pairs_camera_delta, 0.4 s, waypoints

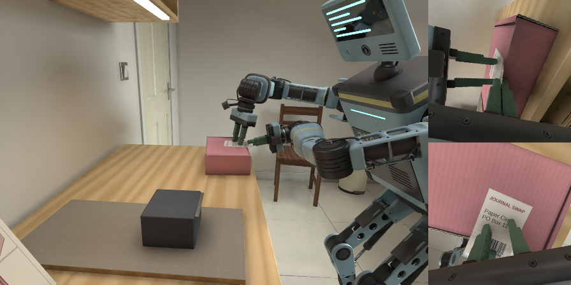R 95 -8 1045, -20 94 27, -50 -33 80, 29. L 147 2 1044, -97 22 6, 23 93 30, 0. Base. Camera 1228, 1 -96 -29

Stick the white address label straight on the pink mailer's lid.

R: position x=-1 y=-26 z=+28 rotation rx=-4.6 ry=+0.1 rz=-1.6 grip=-29 | L: position x=-1 y=+3 z=+1 rotation rx=-0.2 ry=+0.1 rz=-0.7 grip=-1 | base forward=+0 left=+0 turn_left=+0.0
